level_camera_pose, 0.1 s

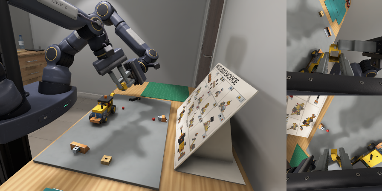R -66 190 634, 48 86 16, -73 50 -47, 24. L -71 207 666, -49 41 -77, -48 -86 -15, 25. Base. Camera 369, 2 35 94, 100 -7 0
R484547409548586516427550453024 L482552416451541423452414485025 B500500500

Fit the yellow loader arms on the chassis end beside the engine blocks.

R481543406548586516426549454024 L482552416451542423450415485021
